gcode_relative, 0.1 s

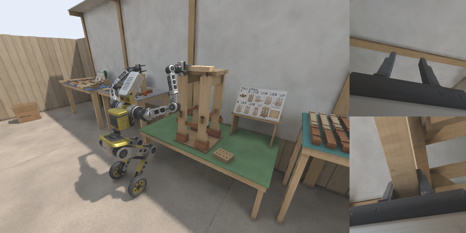R 398 -462 774, 97 -25 0, 0 0 -100, 38. L 575 340 735, 99 -15 6, -5 2 100, 52. Base. Camera -691 -1182 870, 71 59 -38, 63 -77 -1

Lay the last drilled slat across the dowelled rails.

T1 G91 G1 X7.6 Y0.3 Z-0.6 A0.0 B0.0 C0.0 S27.7
